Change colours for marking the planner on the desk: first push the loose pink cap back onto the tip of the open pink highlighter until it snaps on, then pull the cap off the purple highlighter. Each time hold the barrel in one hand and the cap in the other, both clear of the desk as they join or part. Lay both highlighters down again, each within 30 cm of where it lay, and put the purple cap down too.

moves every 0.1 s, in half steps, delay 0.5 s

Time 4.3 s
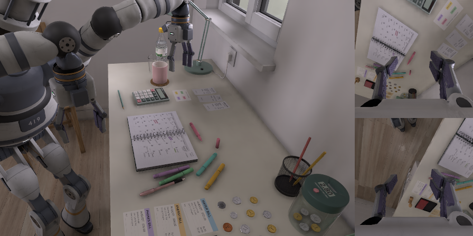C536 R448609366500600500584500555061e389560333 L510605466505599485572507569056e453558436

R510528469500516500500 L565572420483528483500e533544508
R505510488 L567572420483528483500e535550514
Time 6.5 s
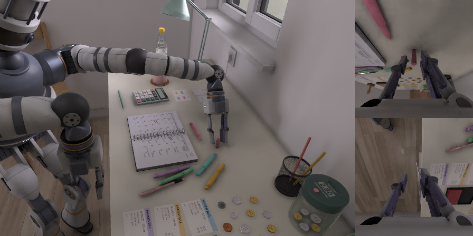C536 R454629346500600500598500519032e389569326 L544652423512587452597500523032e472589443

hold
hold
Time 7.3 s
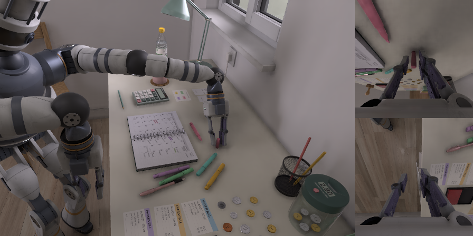C536 R454629346500600500598500519032e389569326 L545653422512587452597500523012e472590443

L483422489502510500500e485462487
L462414476506524498500
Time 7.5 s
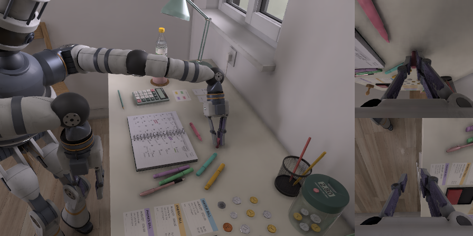C536 R454629346500600500598500519032e389569326 L545653422512587452597500523011e472590443

L431438454510544497500
L406472438514560499500
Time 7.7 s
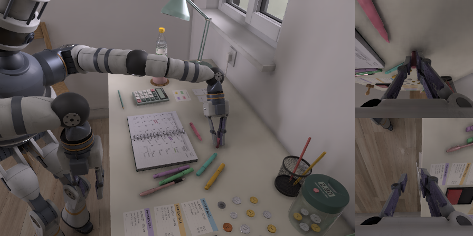C536 R454629346500600500598500519032e389569326 L545653422512587452597500523011e472590443

L391500428514570501500
L389506427514574501500e450494433
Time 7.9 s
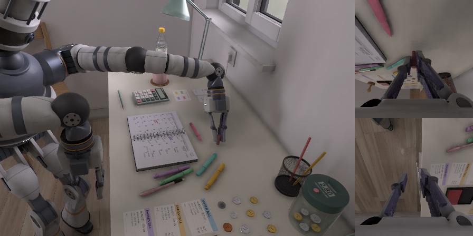C536 R454629346500600500598500519032e389570326 L544644422511587452598500521011e471585442

L389508427510574503500e450498441
L387510427508572504500e455486453
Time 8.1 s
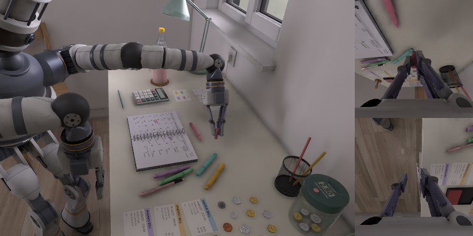C536 R454629346500600500598500519032e389570326 L540638419508588452599498513011e469583440

L387512429504572506500e460474470
L387508429500574508500e465470484
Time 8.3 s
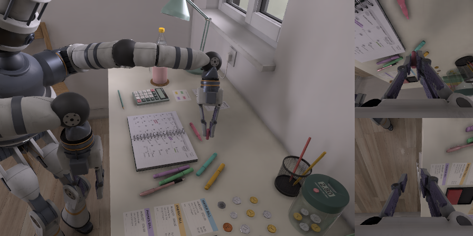C536 R454629346500600500598500519032e389570326 L527636411497590457599497486011e462578431

L389506429497574510500e476472495
L391508428495572512500e488484499
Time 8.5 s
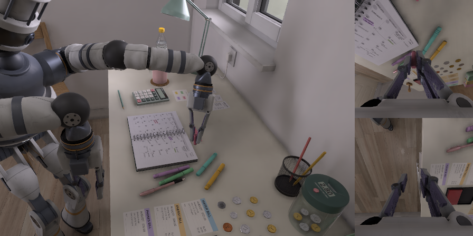C536 R454629346500600500598500519032e389570326 L519637406489592462594497467011e460577428

L391510428493572514500e496498498
L396516432491568515500e502510496
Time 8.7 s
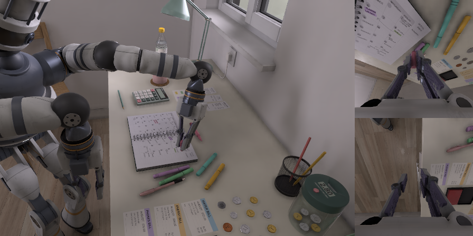C536 R454629346500600500598500519032e389570326 L508638399480592467584499446011e454576423

L423538451493550510500e512522497
L454560469494530506500e520532499
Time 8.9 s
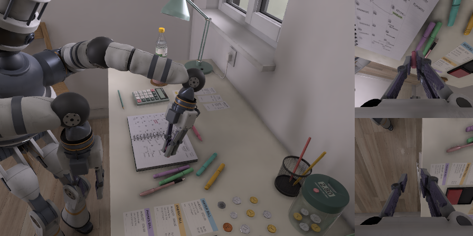C536 R454629346500600500598500519032e389570326 L495639390468591475563501423011e449572420

L481562487496512504500e524532503
L496546494496504502521e521520511
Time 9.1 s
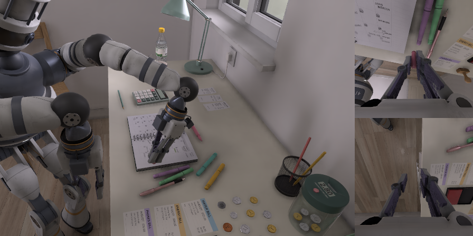C536 R454629346500600500598500519032e389570326 L487640385461590481548502412011e449571420

L500526498498500500500
hold
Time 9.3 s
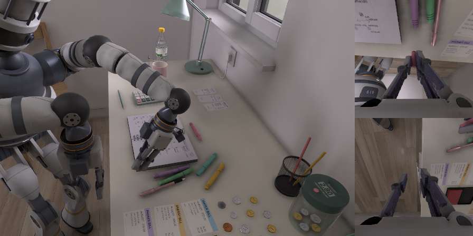C536 R454629346500600500598500519032e389570326 L477642378454588488527501404011e448572420

hold
hold
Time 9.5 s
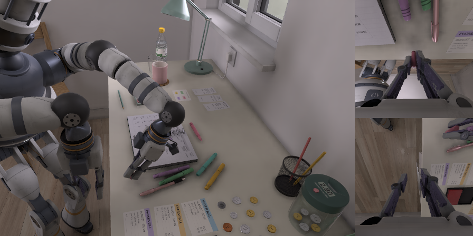C536 R454629346500600500598500519032e389570326 L473649376451587491519501402011e451576420

hold
hold
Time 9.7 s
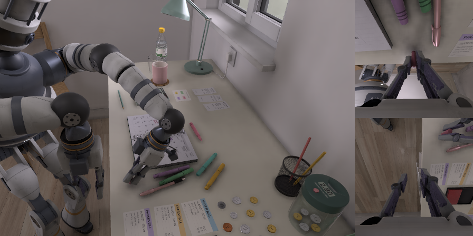C536 R454629346500600500598500519032e389570326 L473653376450586491518500402013e453578420

hold
L500476500
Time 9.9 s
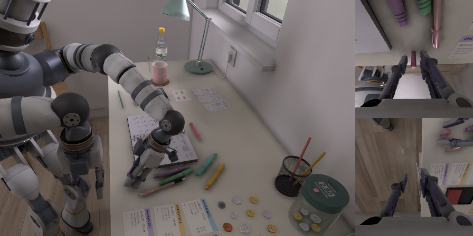C536 R454629346500600500598500519032e389570326 L473653375451586491518500402033e453578420

R502502504 L502450504502498500492e497470516
R513508521 L513424519506488496500e495448522
R527518544 L526418538512476493500e492438531
R545530573 L548442567521458491500e490442533
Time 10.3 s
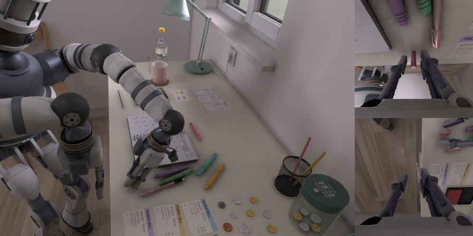C536 R454629346500600500598500519032e389570326 L473653375451587491519500402032e453578420

R558540595 L566480592531442488500e498458530
R564544602 L577506606533432486500e502470526
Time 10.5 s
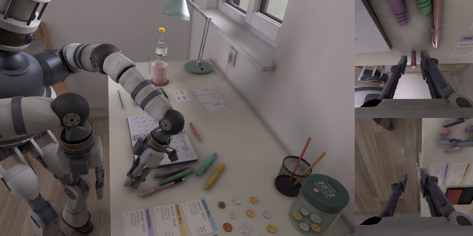C536 R454629346500600500598500519032e389570326 L473650375451587491519500402032e453575421

R560540597 L579514607533430486500e503482522
R547532577 L579514607531430484500e507488522
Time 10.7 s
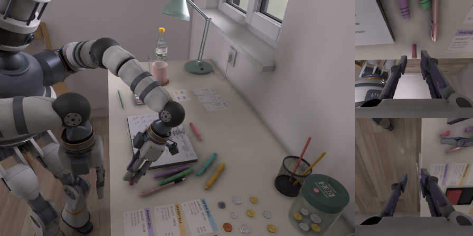C536 R455630347500600500598500519032e390570327 L474644377452587490522501402032e452572423

R533522554 L579514607529430482500e509492519
R518510527 L579516609525428480500e511494519
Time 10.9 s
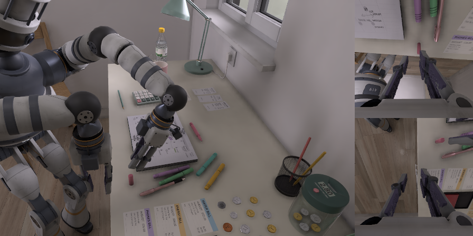C536 R459632353500600500598500519032e395571331 L478637382456589490534506406024e451566426

L577516608521426481500e513500517
L579516609519426481500e517506519
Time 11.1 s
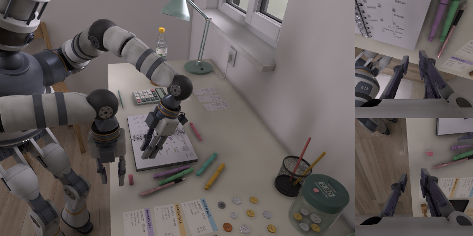C536 R466638366499600500598501519032e406575342 L488638395464593491560515422024e452561430

R500500500 L579516609517426481500
L574514604515430479500
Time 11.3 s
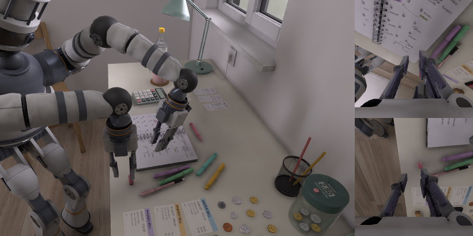C536 R470640372499600500598501519032e409576346 L493639403469595492574518435024e452561431

L568512592513436481500
L552510571511450485500
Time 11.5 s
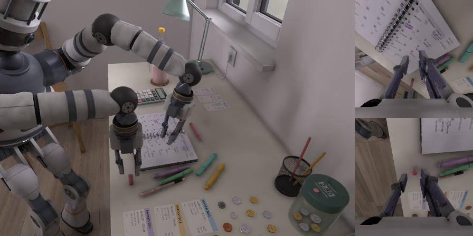C536 R472641375499600500598501519032e411578349 L501640414477597493588518457024e453560434

L537508548507466490500
L520506525
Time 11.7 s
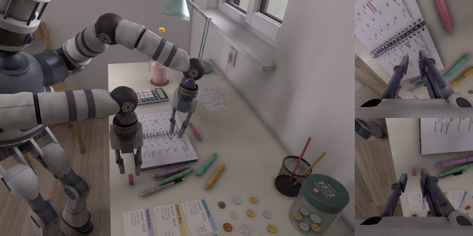C536 R472641375500600500598500519032e410578349 L511642428486599495598513488024e457561437

L507502510502494496500
hold
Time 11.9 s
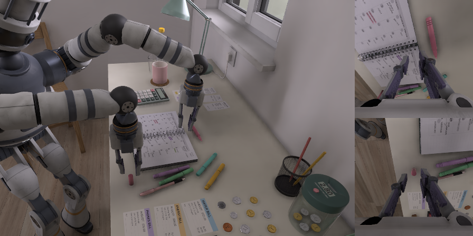C536 R472641376500600500598500519032e410578348 L518643438493600496599507512024e459562440

hold
hold
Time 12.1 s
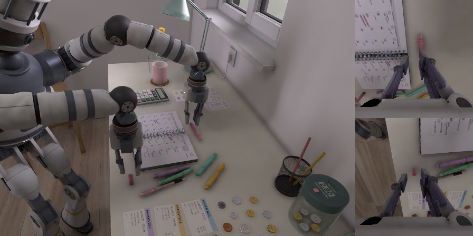C536 R472641375500600500598500519032e410578348 L522644443497600498597504526024e460563441

R500516500500496500500 L502516500
R500530500500494500500 L502530500
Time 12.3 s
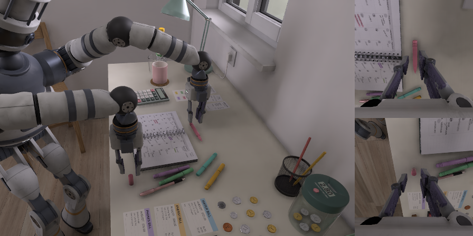C536 R472641375500600500598500519032e410578348 L524645446499600499595501532024e461564441

R498542500500492500500 L500544500e509522491
R498544500500494500500 L500546500
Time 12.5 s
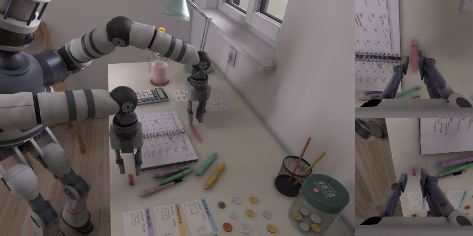C536 R472641375500600500598500519032e410578349 L524645446500600500594500533024e461564441

R498540500 L500540500
R500530500 L500530500
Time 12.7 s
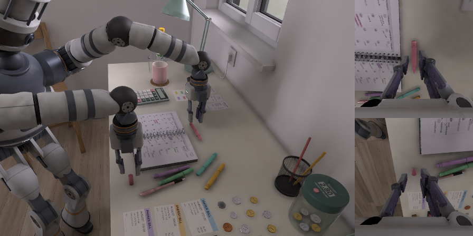C536 R472641375500600500598500519032e410578349 L524645446500600500594500533024e461564441

R500518502 L500516500
hold
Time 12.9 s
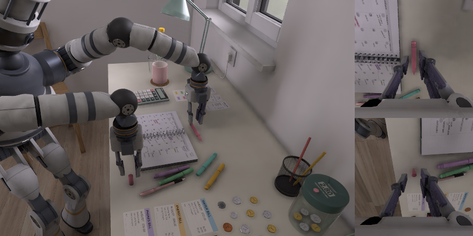C536 R472644376500600500598500521032e411579348 L524647446500600500594500533024e461565441

hold
R500500498500500500468 L500500500500500500476
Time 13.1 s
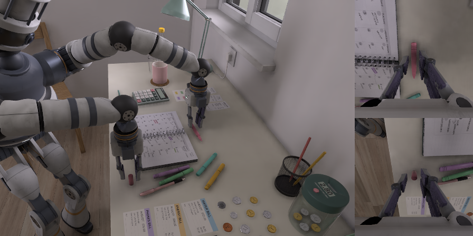C536 R472650375500600500597500524032e411582347 L524653446500600500594500533024e463568440

hold
hold
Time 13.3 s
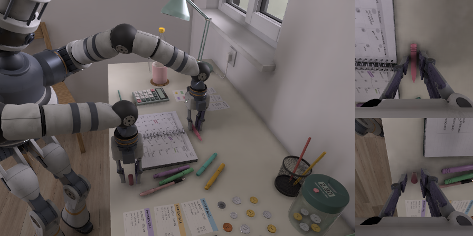C536 R472652376500600500597500524032e412583347 L524655446500600500594500533024e463569440

hold
hold
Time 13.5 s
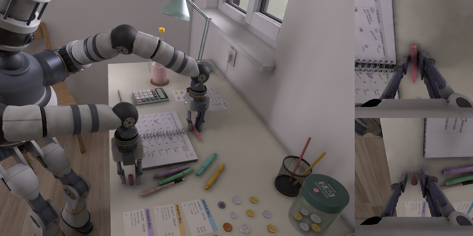C536 R472653376500600500597500524032e412583347 L524656446500600500594500533024e463569440

hold
hold
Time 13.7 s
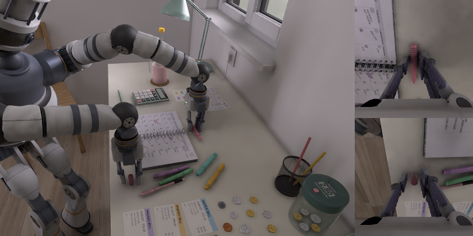C536 R472653375500600500597500524032e412583347 L524656446500600500594500533024e463569440

hold
R500480500 L500484500
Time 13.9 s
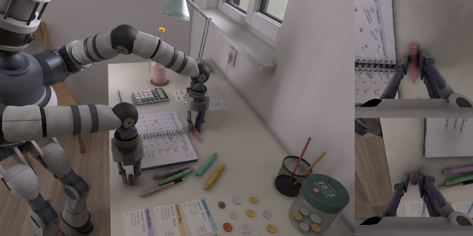C536 R472653375500600500597500524013e412583347 L524656446500600500594500533017e463569440

R500456502 L500464500
R502422506506504500500 L496436498498502500500
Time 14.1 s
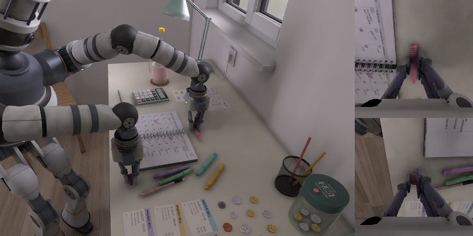C536 R472653375500600500597500524012e412583347 L524656446500600500594500533013e463569440

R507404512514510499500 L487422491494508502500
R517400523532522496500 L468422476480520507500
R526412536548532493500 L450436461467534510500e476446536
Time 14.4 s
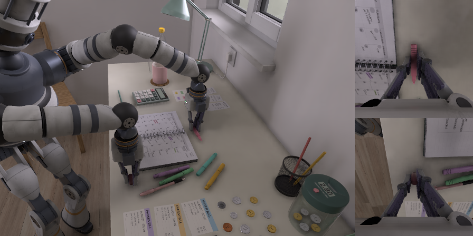C536 R472653375500600500597500524012e412583347 L524656446500600500594500533013e463569440

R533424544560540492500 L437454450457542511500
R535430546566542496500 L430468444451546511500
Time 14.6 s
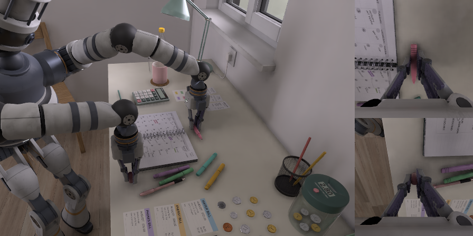C536 R472647376500600500597500524012e411580347 L524652446500600500594500533014e462566441

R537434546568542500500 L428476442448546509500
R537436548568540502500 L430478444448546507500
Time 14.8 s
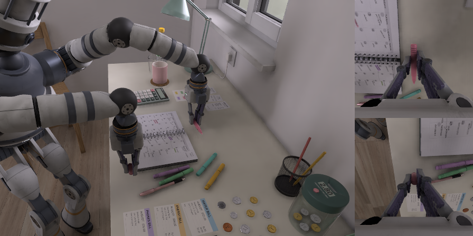C536 R473639377501600504598498521012e410578348 L523645446500600498595500531014e460563441

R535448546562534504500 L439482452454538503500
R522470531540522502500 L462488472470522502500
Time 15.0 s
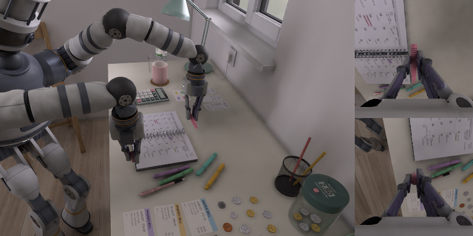C536 R475630380504598518599494510012e409577346 L519638442497599488598506520015e458557445

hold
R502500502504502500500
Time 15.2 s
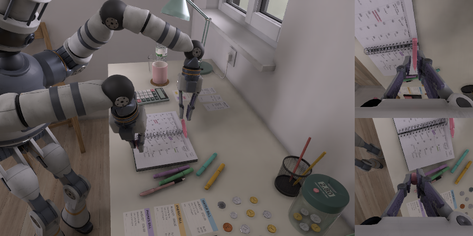C536 R478623385510592538600492494012e408578344 L512635437491596474599510504013e455552450

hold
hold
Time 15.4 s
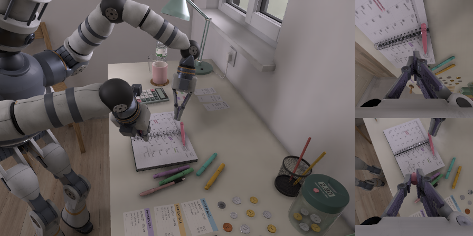C536 R482617389515581556598496479012e408580342 L505633431484590460598511486000e455549456

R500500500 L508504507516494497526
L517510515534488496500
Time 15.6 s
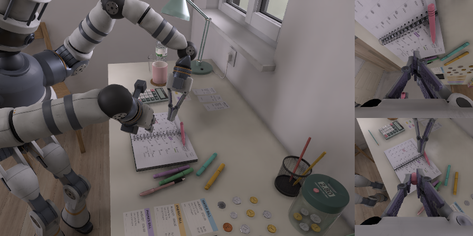C536 R484613393520572567596501471012e408583340 L501632428480585451597509476000e454548461

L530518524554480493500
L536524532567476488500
